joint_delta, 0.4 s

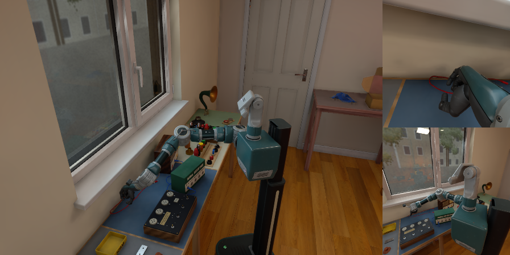R joints 93 11 -119 61 -121 60 -50, 760 -43 60, 33 25 -91, 59 -80 0, 11, tips 17 28 106, 17 66 108, 6 43 74, -10 40 66, -21 39 60. Torso joints 625. Base. Camera 613 1136 1084, -17 -88 -45, -98 20 -1

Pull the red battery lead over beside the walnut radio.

R493498497495492491507501t500499500i500500500m500500500r500500500l501500499 B500500500
